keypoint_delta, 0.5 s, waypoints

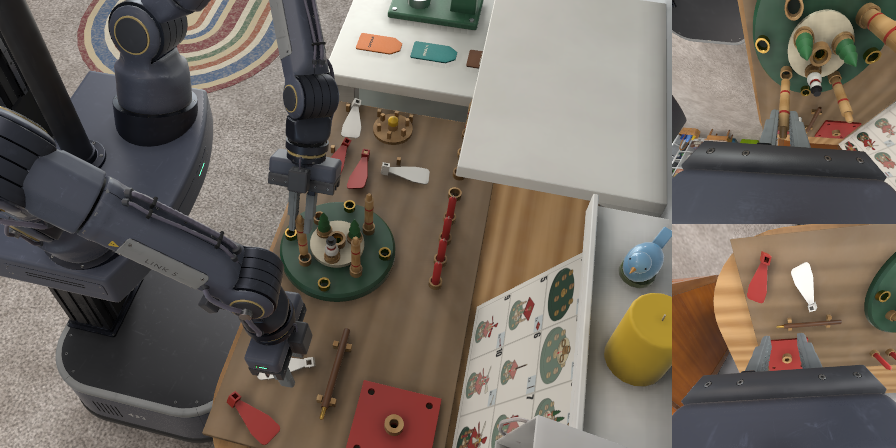R -91 949 437, 13 99 -3, 26 0 97, 37. L -85 961 702, -12 88 -45, 97 -1 -26, 15. Base. Camera 1106, -2 81 59, 100 3 0

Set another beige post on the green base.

R500500500 L500512501495499500505499498 B500500500
